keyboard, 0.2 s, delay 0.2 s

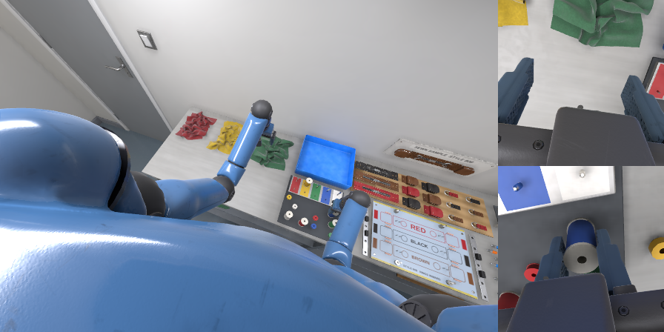R 438 881 199, 1 100 0, 93 -1 -36, 33. L 62 667 508, 7 98 18, 93 0 -36, 94. Base. Camera 1752, 0 88 47, 100 0 0

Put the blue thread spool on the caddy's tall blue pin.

R> r23 w3 x15
